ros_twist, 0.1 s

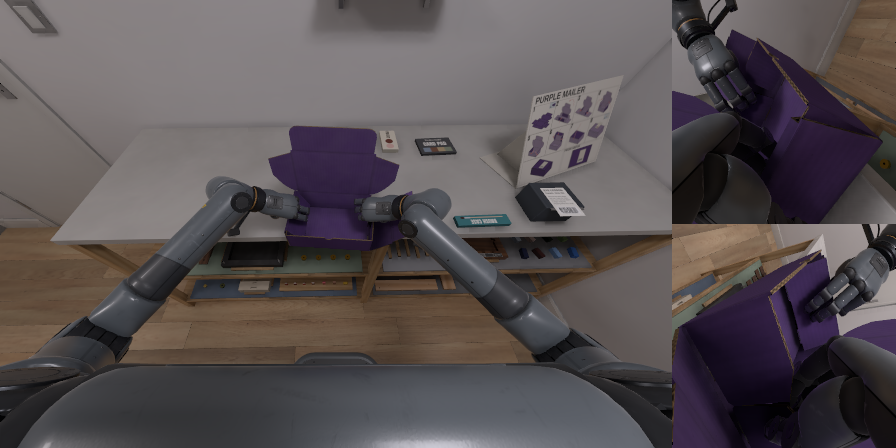R 547 -106 852, 60 1 -80, 2 100 3, 0, tips 20 41 123, 24 55 120, 6 54 116, -15 75 121. L 543 132 852, 47 -10 -88, 10 99 -6, 41, tips 17 -20 125, 27 -81 125, 6 -75 128, -13 -38 60. Base. Head 0 55. Camera 121 -1 1406, 57 0 -82, 0 -100 0

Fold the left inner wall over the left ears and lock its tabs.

right_twist: {linear: {x: 0.000, y: 0.000, z: 0.000}, angular: {x: 0.00, y: 0.00, z: 0.00}}
right_gripper: {position: 0.000}
right_thumb: {thumb_x: 0.000, thumb_y: 0.000, thumb_z: 0.000}
right_index: {index_x: 0.000, index_y: 0.000, index_z: 0.000}
right_middle: {middle_x: 0.000, middle_y: 0.000, middle_z: 0.000}
right_ring: {ring_x: 0.000, ring_y: 0.000, ring_z: 0.000}
left_twist: {linear: {x: 0.000, y: 0.000, z: 0.000}, angular: {x: 0.00, y: 0.00, z: 0.00}}
left_gripper: {position: 0.039}
left_thumb: {thumb_x: 0.004, thumb_y: -0.043, thumb_z: 0.012}
left_index: {index_x: -0.003, index_y: 0.032, index_z: 0.006}
left_middle: {middle_x: 0.000, middle_y: 0.032, middle_z: 0.001}
left_ring: {ring_x: 0.000, ring_y: 0.000, ring_z: 0.000}
cmd_vel: {linear: {x: 0.000, y: 0.000}, angular: {z: 0.00}}
head: {pan: 0.00, tilt: 0.00}
